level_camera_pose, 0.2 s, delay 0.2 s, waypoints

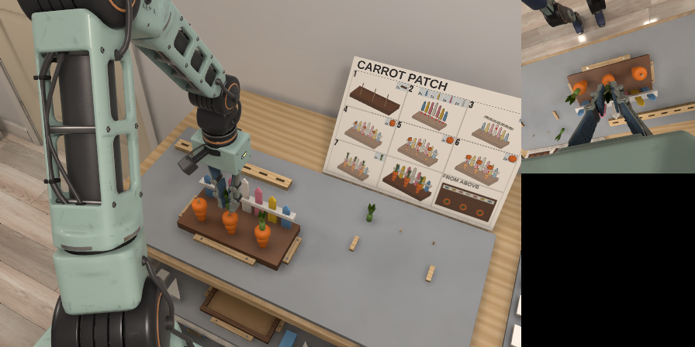R -90 765 632, 0 100 -2, -88 1 47, 15. Base. Camera 912, -2 73 68, 100 3 0
R477691408500600498412501547015 B500500500

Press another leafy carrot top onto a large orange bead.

R477693408500600499412501547000 B500499500
